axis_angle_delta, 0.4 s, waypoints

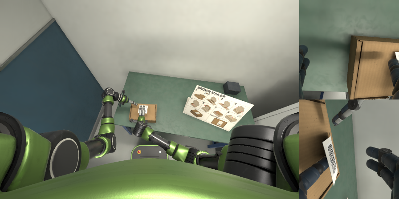R 433 60 160, 94 -2 -34, 34 -5 94, 57, tips 0 -38 146, 12 35 146, -12 36 146. L 510 194 106, 10 -15 -98, -6 -99 14, 126, tips 0 75 146, 12 -74 147, -12 -74 147. Base. Head 0 62. Camera 97 1 981, 47 0 -88, 0 -100 0

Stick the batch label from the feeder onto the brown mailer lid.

right position: -0.8 0.1 -2.6; rotation: 0.04 0.97 0.26 0.6; gripper: 5.7; thumb: 0.0 0.0 0.0; index: 0.0 0.0 0.0
left position: -0.1 0.0 0.0; thumb: 0.0 0.0 0.0; index: 0.0 0.1 0.0; middle: 0.0 0.0 0.0
base: 0.0 0.0 0.0
